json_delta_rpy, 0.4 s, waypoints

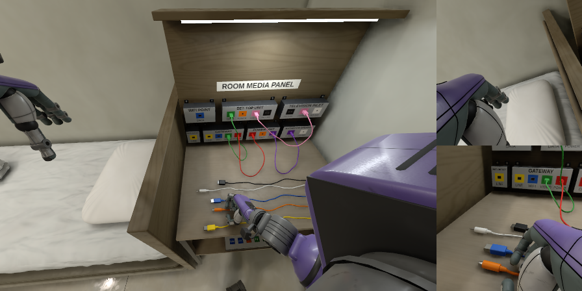R 298 -155 810, 27 48 -84, 91 -41 5, 12, tips 17 28 107, 17 66 108, 7 44 74, -10 40 66. L 468 152 1187, 0 0 -100, -100 0 0, 96, tips 15 12 123, 21 -106 124, 4 -106 125, -13 -107 122. Base. Head -27 46. Camera 130 -37 1377, 62 -31 -72, -45 -89 0

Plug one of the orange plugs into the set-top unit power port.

{"right": {"position": {"x": 17.5, "y": 14.5, "z": 3.6}, "rotation": {"roll": 0.1, "pitch": 0.0, "yaw": 0.0}, "thumb": {"thumb_x": 0.5, "thumb_y": -0.6, "thumb_z": 0.4}, "index": {"index_x": -0.2, "index_y": 0.1, "index_z": -0.1}, "middle": {"middle_x": 0.0, "middle_y": -0.1, "middle_z": -0.4}, "ring": {"ring_x": 0.0, "ring_y": 0.0, "ring_z": 0.1}}, "left": {"position": {"x": -0.2, "y": 0.4, "z": 0.2}}, "base": {"forward": 0.2, "left": 0.0, "turn_left": 0.0}}
